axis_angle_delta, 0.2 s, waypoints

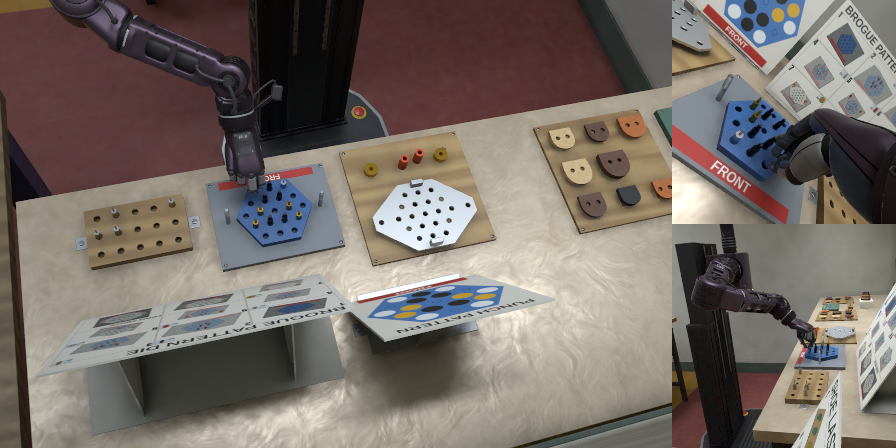R 407 -252 861, 9 0 -100, 100 -4 9, 1, tips 12 31 104, 20 46 105, 5 44 105, -8 35 47, -18 36 43. Base. Camera 964 -362 1908, -38 20 -90, 29 95 9

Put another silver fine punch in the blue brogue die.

position: 0.1 0.0 -0.5; rotation: 0.36 0.07 -0.93 0.2; gripper: 0.0; thumb: 0.1 0.9 -0.3; index: -0.2 -0.7 -0.3; middle: 0.0 -0.4 -0.2; ring: 0.0 0.0 0.0; little: 0.0 0.0 0.0
base: 0.0 0.0 0.0
